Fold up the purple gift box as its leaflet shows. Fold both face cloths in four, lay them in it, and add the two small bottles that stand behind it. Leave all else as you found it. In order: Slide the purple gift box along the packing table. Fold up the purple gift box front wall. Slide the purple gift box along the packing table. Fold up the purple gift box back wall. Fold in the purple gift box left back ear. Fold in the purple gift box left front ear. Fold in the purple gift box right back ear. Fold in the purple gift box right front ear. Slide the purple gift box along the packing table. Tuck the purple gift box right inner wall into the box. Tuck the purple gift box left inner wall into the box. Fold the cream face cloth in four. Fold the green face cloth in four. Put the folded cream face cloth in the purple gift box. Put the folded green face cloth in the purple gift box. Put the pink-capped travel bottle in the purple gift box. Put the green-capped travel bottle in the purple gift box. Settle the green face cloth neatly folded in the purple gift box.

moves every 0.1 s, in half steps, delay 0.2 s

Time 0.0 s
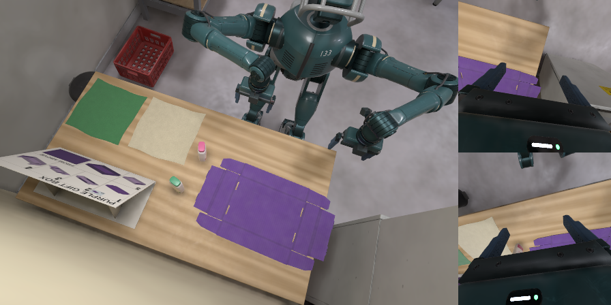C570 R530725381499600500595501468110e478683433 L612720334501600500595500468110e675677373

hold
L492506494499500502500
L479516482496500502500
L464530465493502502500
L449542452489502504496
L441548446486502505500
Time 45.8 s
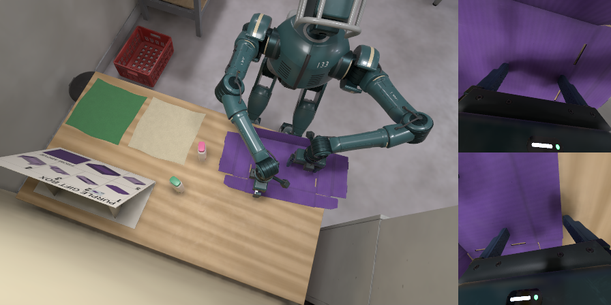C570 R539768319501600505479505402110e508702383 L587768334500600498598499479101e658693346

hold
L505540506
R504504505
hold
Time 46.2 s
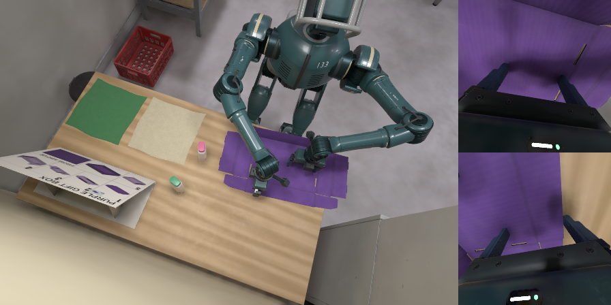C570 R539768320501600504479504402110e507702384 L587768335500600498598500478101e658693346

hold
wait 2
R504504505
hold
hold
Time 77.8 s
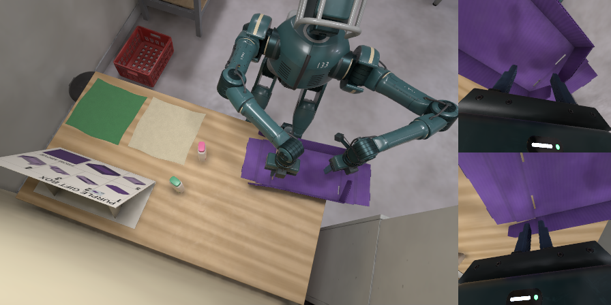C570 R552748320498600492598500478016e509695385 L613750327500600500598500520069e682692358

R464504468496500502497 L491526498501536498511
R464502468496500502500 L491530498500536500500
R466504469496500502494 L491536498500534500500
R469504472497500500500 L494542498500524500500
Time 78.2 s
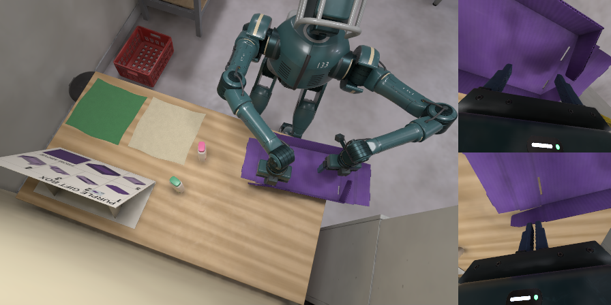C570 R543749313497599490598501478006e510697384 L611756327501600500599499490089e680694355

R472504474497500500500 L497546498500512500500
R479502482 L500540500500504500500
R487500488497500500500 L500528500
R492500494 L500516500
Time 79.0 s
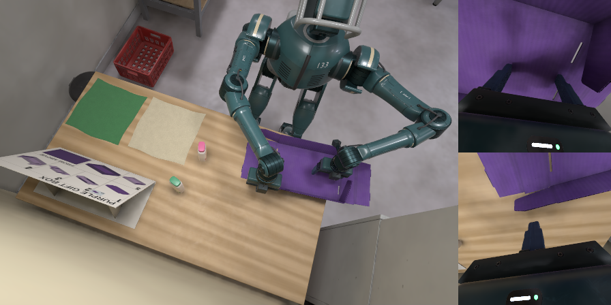C570 R537750307497599488598500478000e511699383 L611767327501600500598499478089e679698354

L500506500
L500512500
L500514500
L500516500
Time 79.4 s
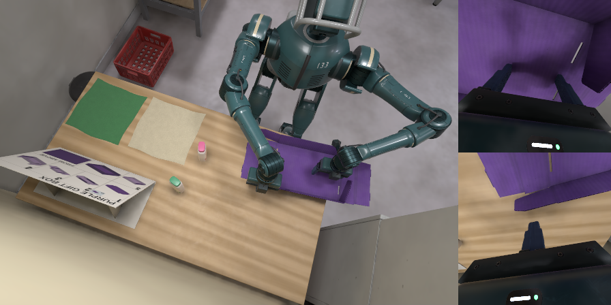C570 R537750307497599487598500478000e511699383 L611768327501600500598499478089e679698354

L502518501
hold
L502520501
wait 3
L502518501
hold
hold
R501512498
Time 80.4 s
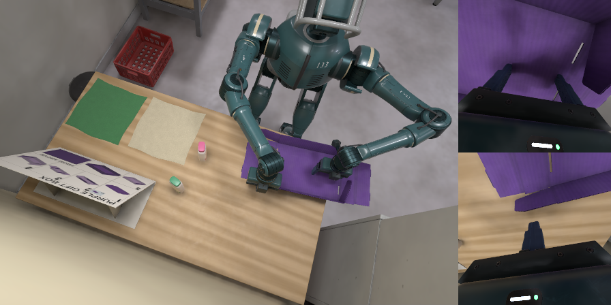C570 R537750307497599487598500478000e511699383 L611768327500600500598499478088e679698354

R501524498
R500538500500500500500
R499546502
R500546507
R500538517
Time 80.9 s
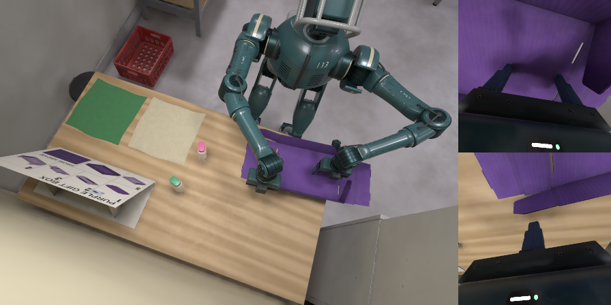C570 R537754307497599487598500478000e510701383 L611768327500600500598500478088e679698354

R498522533e461492516
R498508546503500500500
R504502551507500498500
R512504551509500494500
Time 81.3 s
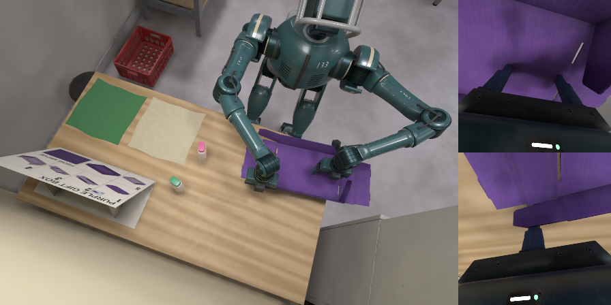C570 R536761311497599487598500478000e504703385 L611768327500600500598500478088e679698354

R522502547510500493500 L502520501
R532500541510498490500
R540500533508498489500
R546502525508500489500
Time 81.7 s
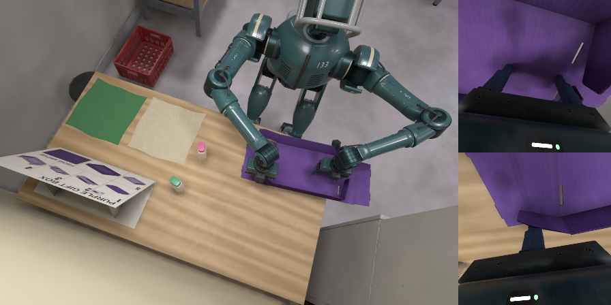C570 R539762322500600492598498478000e497701388 L611768327500600500598499478088e679698354

R551502516506500489500
R556502509503500490500
R554502498502500491500
R553502490500500490500
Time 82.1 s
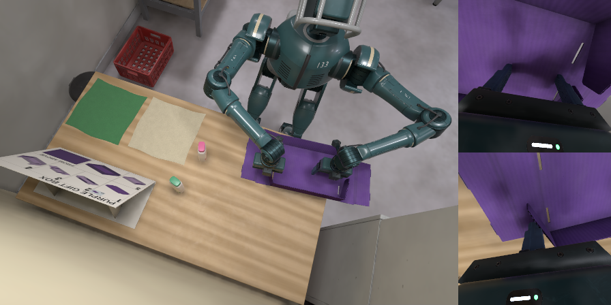C570 R548761328508600497597492478000e498702388 L611768327500600500598500478088e679698354

R551502478500500490500
R544502471499500492500
R535502466
R525502466
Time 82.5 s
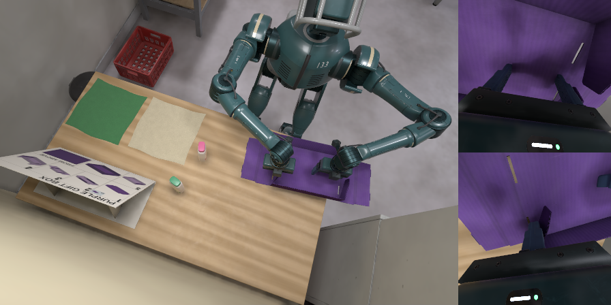C570 R559761326515599497596485478000e503704385 L611768327500600500598499478088e679698354

R518500473
R510500480
hold
R501502496
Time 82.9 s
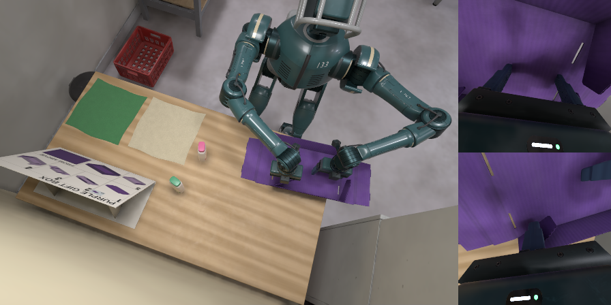C570 R565761320516599497596483478000e513706381 L611768327500600500598500478088e679698354

R500502497
hold
R498500499
R498488506
R495474514500500503500
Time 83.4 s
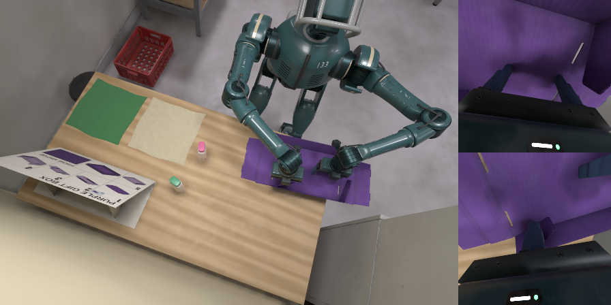C570 R566761319516599496596483478000e513706381 L610768327500600500598500478088e679698354

R492458527
R491448538502500504500
R490446547e466458522
R490452553e464456525
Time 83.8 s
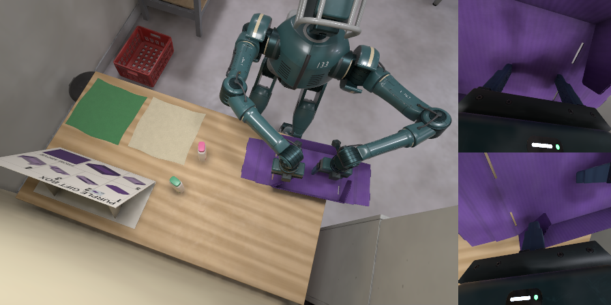C570 R565754323515599496596485478000e508700384 L610768327500600500598500478088e679698354

R487468560500500503500e458468526
R487486568502500504500e458478526
R486498572504498505500
R485502574504500508500
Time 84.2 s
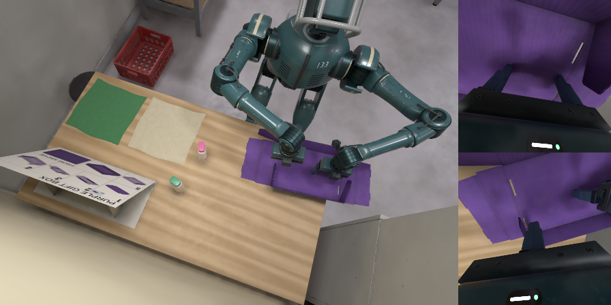C570 R562746334513599496597486478000e502694388 L610768327500600500598500478088e679698354

R485504574504500508500
R484504571502500507500
R484506571504500505500
R485506574505500506500
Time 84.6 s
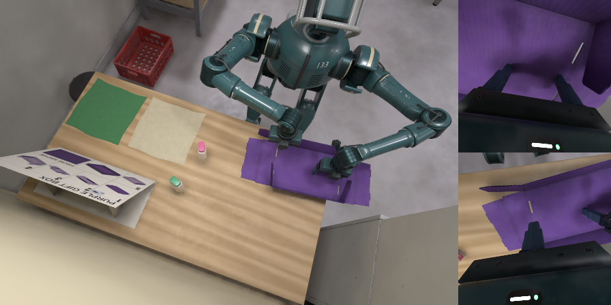C570 R559746352508600497597492478000e492690395 L610768327500600499598500478088e679698354

R485504574504500508500
R484506571502500507500
R487518563502500507500e483490520
R490532553
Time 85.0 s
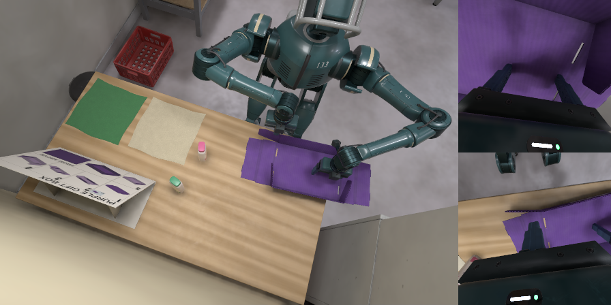C570 R556746367503600499598497478000e486688400 L610768327500600500598500478088e679698354

R496546535
R500552517
R501544506502500501500
R502532501
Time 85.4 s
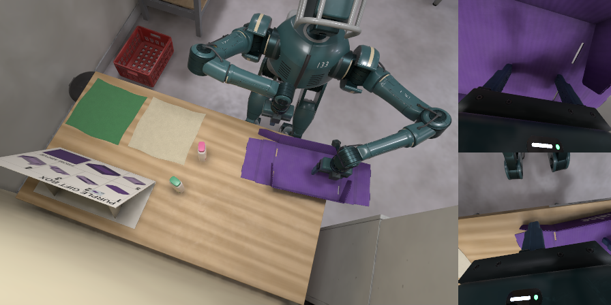C570 R554752377501600499598499478000e484689402 L610768327500600499598499478088e679698354

hold
R501506498
hold
hold
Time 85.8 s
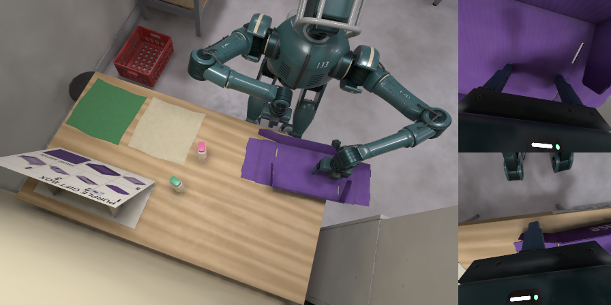C570 R554759378500600500598500478000e484692400 L610768327500600500598500478088e679698354

hold
hold
R500502497
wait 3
R496510495
R493516490
R484512478
R475506466
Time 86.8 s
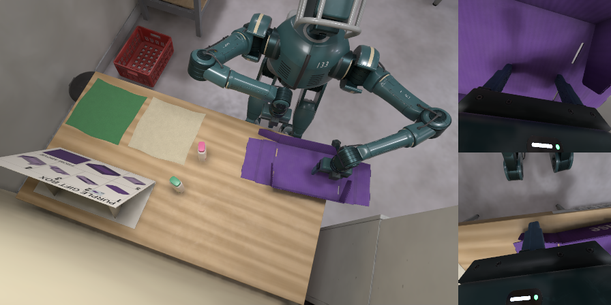C570 R554760378500600500598500478000e484692400 L610768327500600499598500478088e679698354

R472502457e494502505
R478500453
R486500449501500498500
R491504448500500497500
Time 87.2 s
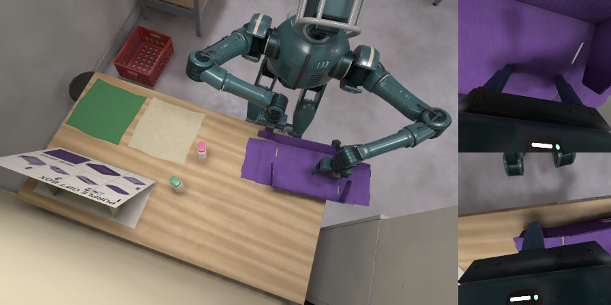C570 R550762372500600500598500478000e482694401 L610768327500600500598500478088e679698354

R504502448499500494500
R514500448498500493500
R523500452499500492500
R531502456497500490500
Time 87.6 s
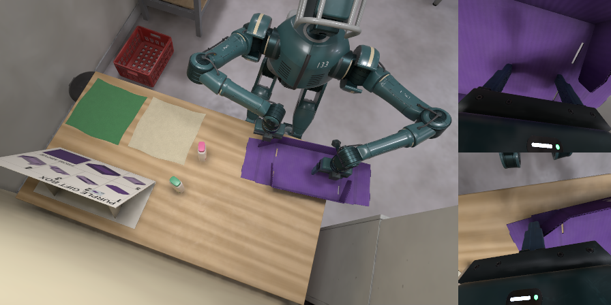C570 R548762361502600500598498478000e483696399 L610768327500600499598500478088e679698354

R538502463497500490500
R544502468496500492500
R548500479498500493500
R552500487497500490500
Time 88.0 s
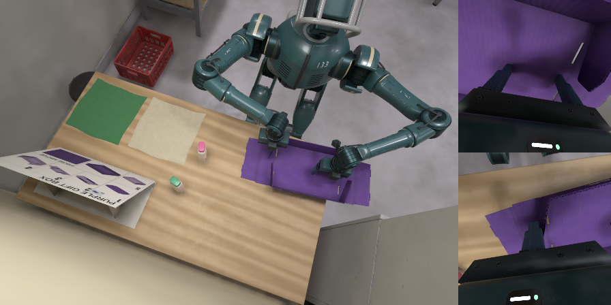C570 R554762352509600499597491478000e488699395 L610768327500600499598500478088e679698354

R554500495497500490500e524500485
R549502504499500492500e521496488
R543502512
R536502515
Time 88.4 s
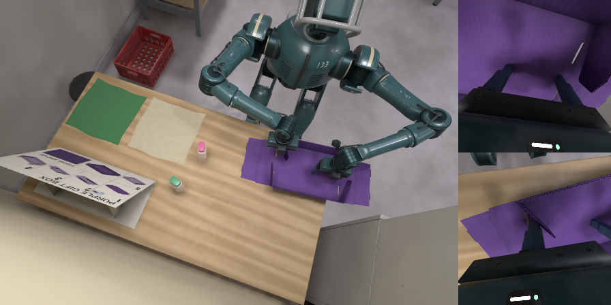C570 R565761350515599497597485479000e494700390 L610768327500600500598499478088e679698354

R526500512
R517502510
R508502506
hold
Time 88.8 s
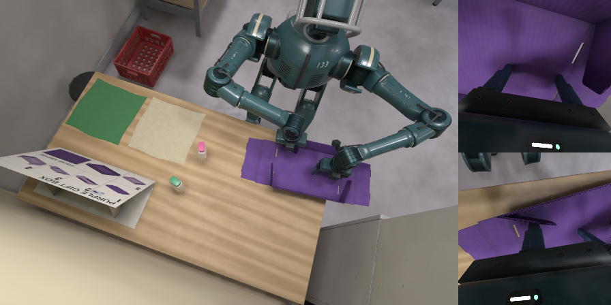C570 R573762352517599497596483479000e498699389 L610768327500600500598500478089e679698354

hold
hold
R498488493
R492476487
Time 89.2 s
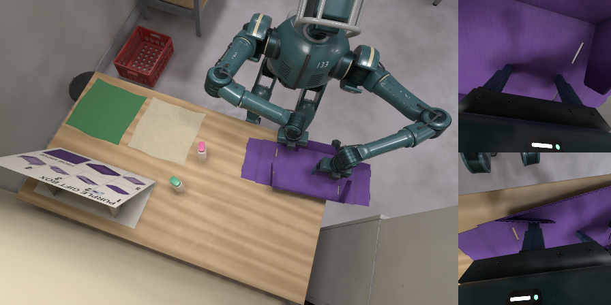C570 R574762353517599497596483479000e498699388 L610768327500600500598500478089e679698354

R486460482
R484450478500500497500
R481444476498500493500
R479446474497500490500
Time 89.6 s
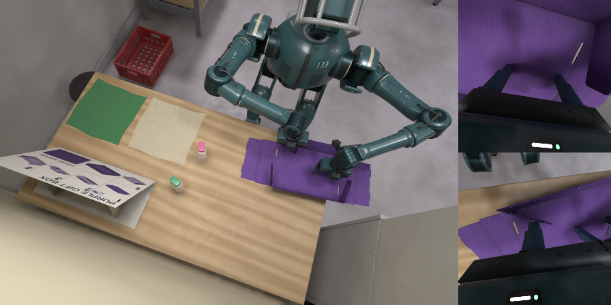C570 R572757351517599497596483479000e498697389 L610768327500600500598500478089e679698354

R470456480497500488500
R461468488498500483500
R450484500496500482500
R445498506496500482500
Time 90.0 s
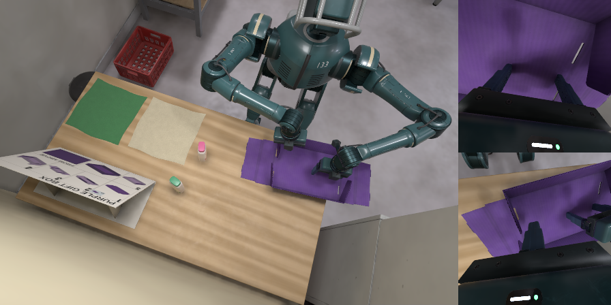C570 R567745347523597494595476479000e493695392 L610768327500600499598500478089e679698354

R440504510497500480500
R442506511497500480500e438528553
R442506511494500481500e442526557
R444506511496500482500
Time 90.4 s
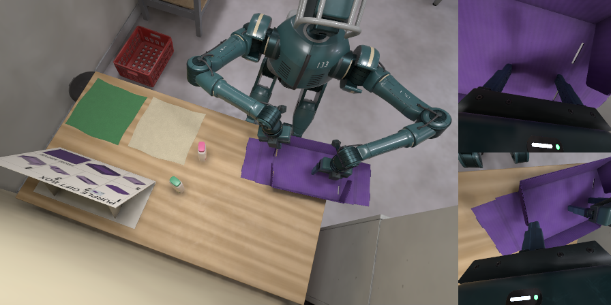C570 R554744348538592492590461480000e476702404 L610768327500600500598500478089e679698354

R444514511498500483500
R446524509498500483500
R447530510498500486500
R448532509497502488500
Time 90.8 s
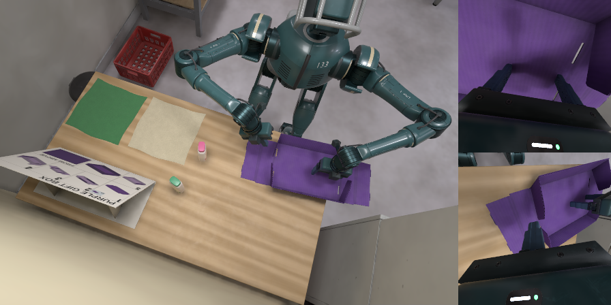C570 R544745351549587489585450481000e468707413 L610768327500600500598500478089e679698354

R450534507497500488500
R451536508497500488500
R454540508498500489500
R462544507499500492500
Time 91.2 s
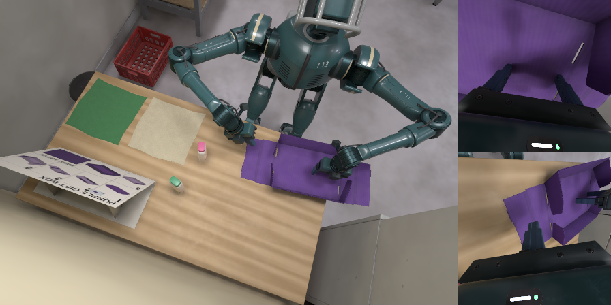C570 R533751353557581487579441482000e462715423 L610768327500600499598500478089e679698354

R479546502499500494500e494516518
R493548500e499510504
R500540497
R501528498
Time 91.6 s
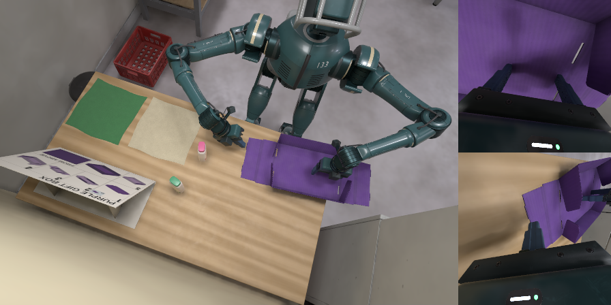C570 R525760355563576486575436483000e459720430 L610768327500600499598500478089e679698354

R501514498
hold
hold
L502518501
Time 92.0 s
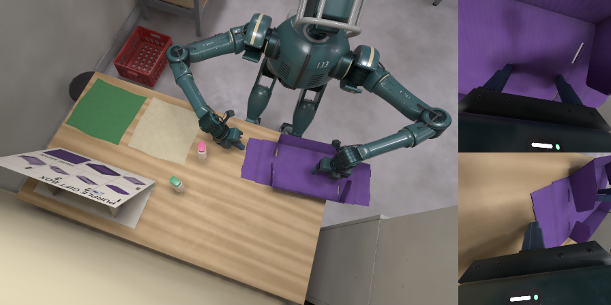C570 R525766355563576486575436483000e459722430 L610768327500600499598500478089e679698354

L502514501
L502510501502500501500
L502510501504500505500
L502510501504500508500
L503510500503500510500
L503510500504500511500
L503512500504500511500
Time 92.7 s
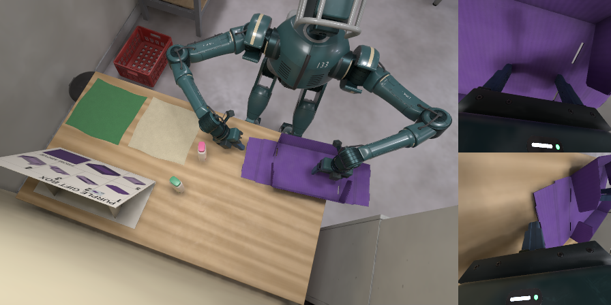C570 R525766355563577486575436483000e459722430 L610767327498600501597502478089e680699354

L503512500504500511500
L502512501504500508500
L502514501502500507500
hold
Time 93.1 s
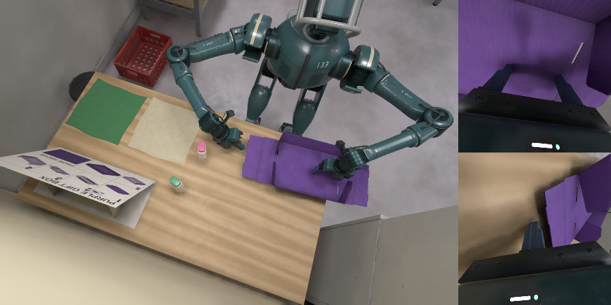C570 R525766355563576486575436483000e459722430 L610767327491600503597509478089e683700356

L503514500
hold
hold
R504502495
R509502492
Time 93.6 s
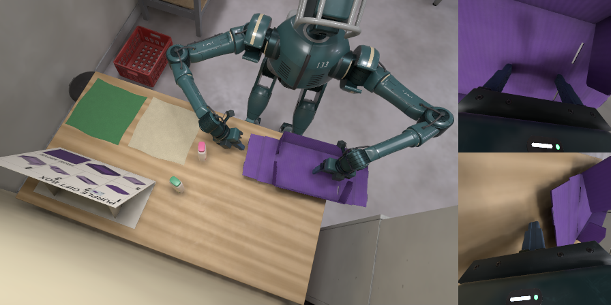C570 R525766355563576486575436483000e459722430 L611767327489599503597511478089e684701356

R515502486
R518500483
R518500483 L502512501
R515500484
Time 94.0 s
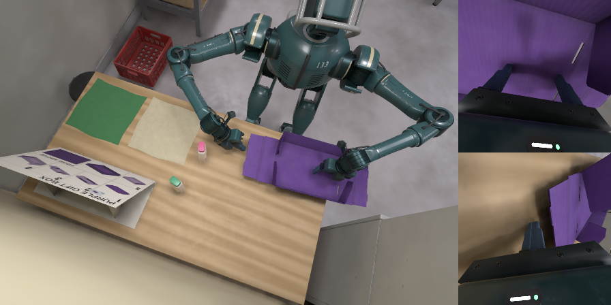C570 R527766354563576486575436483000e460722428 L611767327489599503597511478089e684701356

R512500487
R507500490
hold
hold
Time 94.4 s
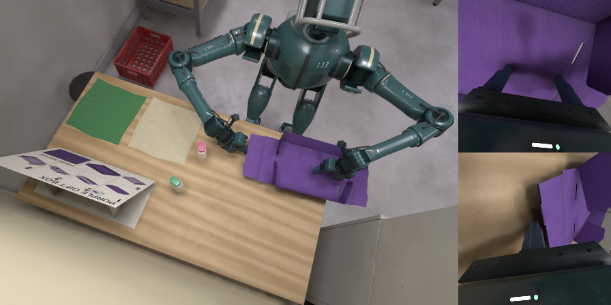C570 R530766350563577486575436483000e461722424 L611767327489599503597511478089e684701356

hold
hold
hold
R502502501
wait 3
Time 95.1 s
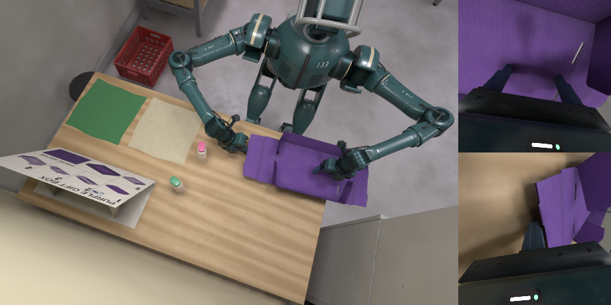C570 R531766350563577486575436483000e462722424 L611767327489599503597511478089e684701356

L502516501502500501500
L502522501501500498500
L500526500499500494500
L500526500499498492500
L500528500499498492500
R500500497 L502528501499500492500
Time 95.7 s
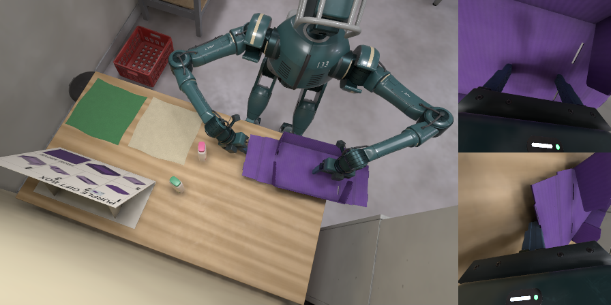C570 R531766350563577486575436483000e462722424 L611767327492600502597508478089e683700355

L502528501499500494500
L502526501499500494500
L502526501501500496500
L502528501501500496500
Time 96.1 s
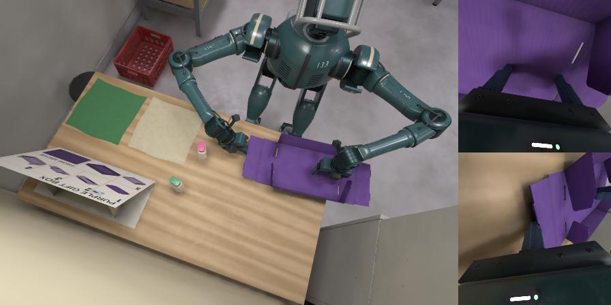C570 R530766350563577486575436483000e462722424 L610768327500600500598500478089e679699354

hold
hold
L502526501
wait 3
R502496497
R505490496502500501500
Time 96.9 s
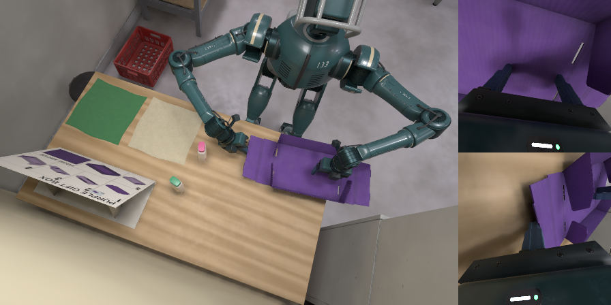C570 R530766350563577486575436484000e462722424 L610768327501600500598499478089e679699353

R509482494
R512476494502500504510
R515476494504500505507
R516476492502500507509
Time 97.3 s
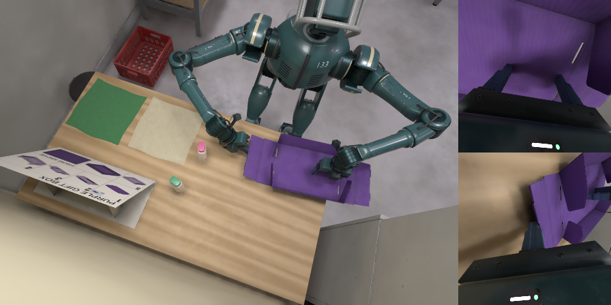C570 R531763350562577486575436483000e462721423 L610768327501600500598499478089e679699353

R518478493501500508500
R519478492503502510514
R519480494503500510500
R520480493503500510506
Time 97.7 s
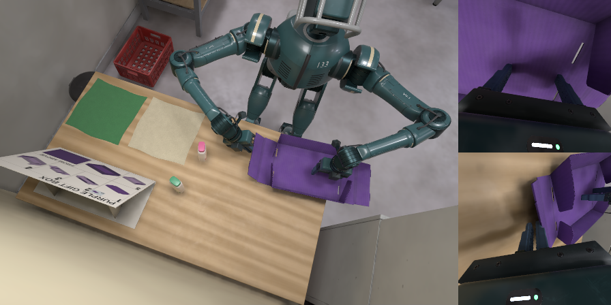C570 R534758349557581487579441482012e463717420 L610768327501600500598499478089e679699353

R522482494503500510500
R524484495504500511507
R525486494503500510500
R526488492503500510506
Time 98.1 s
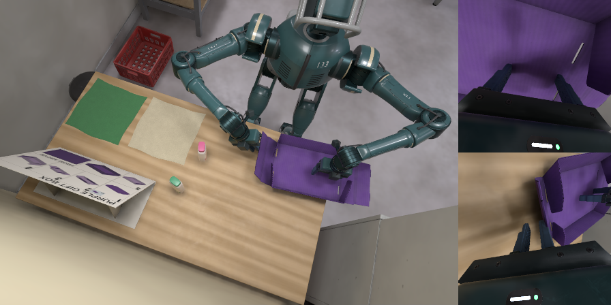C570 R538753348551585488583447481024e466713415 L610768327501600500598499478088e679699353

R526490492502500507500
R526492492502500507503e520478477
R525494494502500507500
R523496492
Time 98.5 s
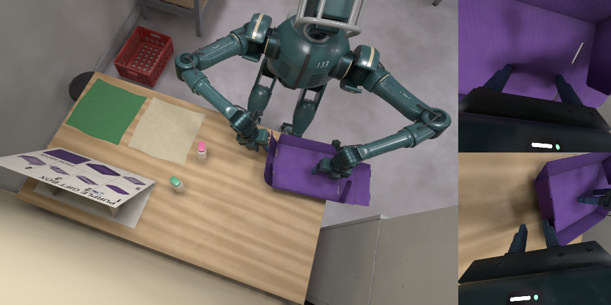C570 R543750347546588489586453480035e470709410 L610768327501600500598499478088e679699353

R516498495502498504500
R511498496
R508500496
hold
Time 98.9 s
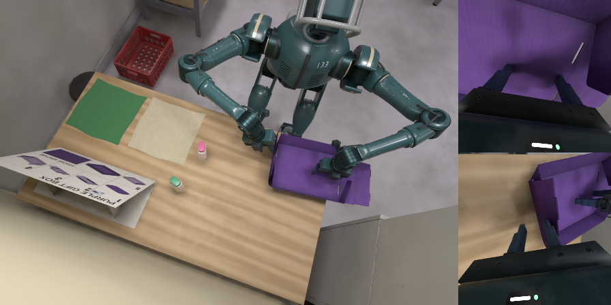C570 R547749346543590491588456480035e474706406 L610768327501600500598499478088e679699353

hold
hold
R505502496500500500503
R510500497502500501506
R516498495
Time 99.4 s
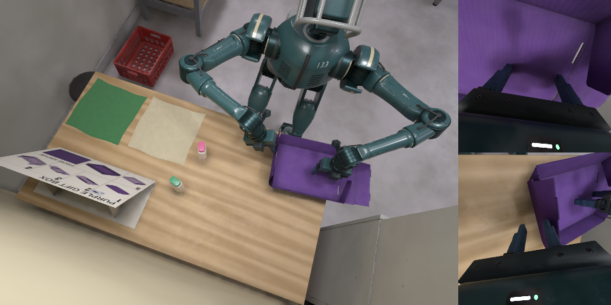C570 R548748346543590491588456480035e474706406 L610768327501600500598499478088e679699353

R520496493502500501500
R522498491
R522498491499500502504
R523500492
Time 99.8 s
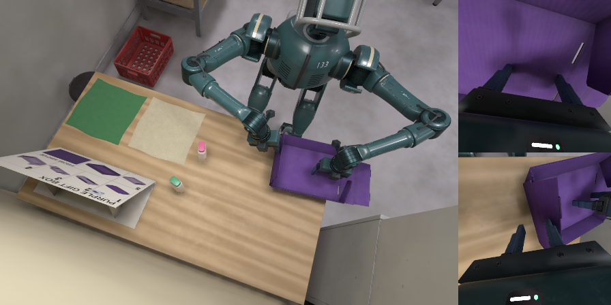C570 R552748345542591491588458480040e477705403 L610768327501600500598499478088e679699353

R523502492
R523506492501500498500
R522510491
R520514490
